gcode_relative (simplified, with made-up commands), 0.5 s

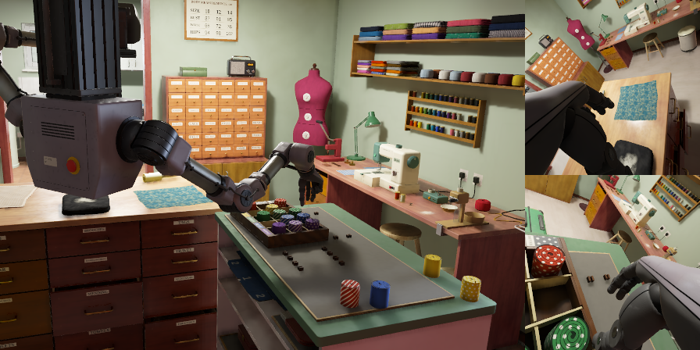R 690 -401 1011, -1 1 -100, 100 1 -1, 58, tips 15 10 125, 24 84 126, 5 84 125, -11 40 66, -27 38 59. L 416 415 1378, 0 0 -100, -100 0 0, 96, tips 15 12 123, 26 -105 124, 5 -106 125, -16 -106 122, -40 -102 103. Base. Camera -974 -1068 1545, 86 44 -24, 46 -88 3

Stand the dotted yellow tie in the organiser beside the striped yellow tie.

T1 G91 G1 X0.0 Y0.0 Z0.0 A0.0 B0.0 C0.0 S58.4
M100 (base) -40.9 -130.7 -3.5
